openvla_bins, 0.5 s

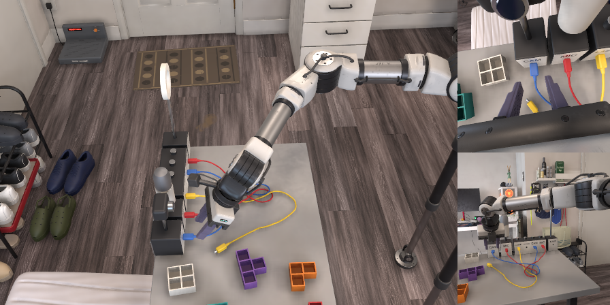R -68 183 1138, -48 65 59, -11 -71 69, 40. Camera 1823, -4 -70 -72

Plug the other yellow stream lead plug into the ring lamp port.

147 128 126 125 82 77 92
